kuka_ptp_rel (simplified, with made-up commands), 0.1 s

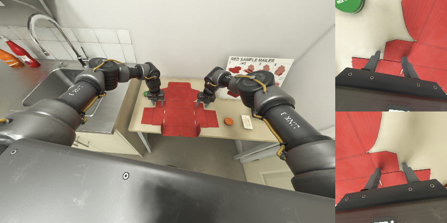R joints 80 1 -129 39 -52 26 -47, 645 -149 23, -1 7 -100, 13 -99 -7, 59. L joints 77 14 -108 58 -62 2 -36, 604 173 23, 1 -7 -100, 13 -99 7, 58. Torso joints 794. Base. Camera 118 12 697, 53 10 -84, 18 -98 0

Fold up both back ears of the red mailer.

R: PTP_REL {A1 -0.66, A2 -0.49, A3 0.35, A4 -1.37, A5 -0.36, A6 -0.01, A7 -0.79}
L: PTP_REL {A1 -0.33, A2 -0.43, A3 -0.21, A4 -0.89, A5 0.32, A6 0.21, A7 -0.33}
